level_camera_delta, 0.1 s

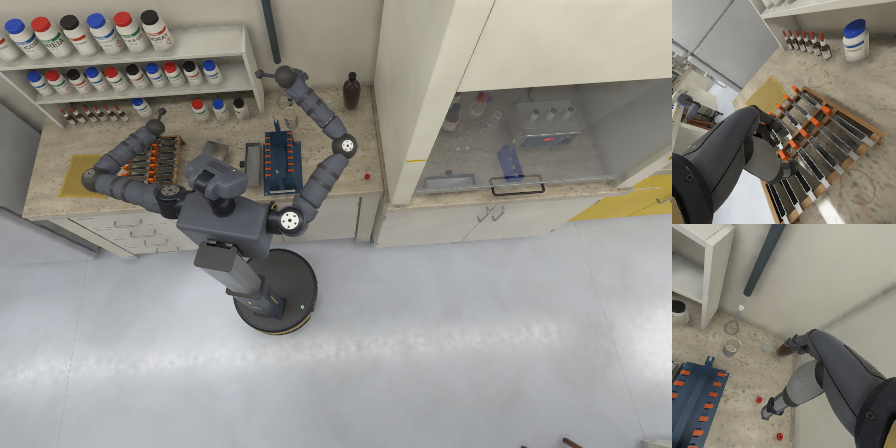R -176 1211 1029, 0 100 0, 18 0 98, 96, tips 15 -12 123, 21 106 124, 4 106 125, -13 107 122, -28 104 102. L -856 1501 960, 0 100 0, 98 0 -19, 27, tips 15 -18 124, 15 -76 125, 6 -43 74, -10 -40 66, -21 -39 60. Base. Camera 1690, -1 93 36, 100 1 0

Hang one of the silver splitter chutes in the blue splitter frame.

R500500500 L466532488500476500501t500500500i500500500m500500500r501500500l500501500
